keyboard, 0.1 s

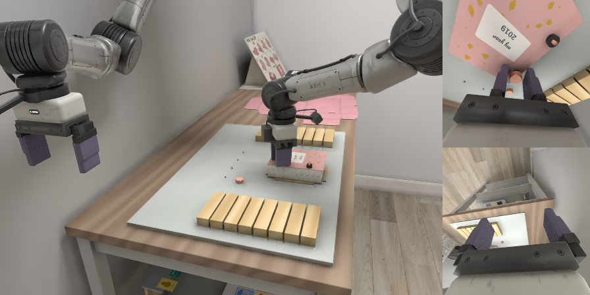R -269 219 492, 0 100 0, -94 0 34, 94. L 134 386 794, 1 100 0, 13 0 -99, 30. Base. Camera 1224, -2 40 92, 100 6 0

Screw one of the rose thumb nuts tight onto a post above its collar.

L> q12
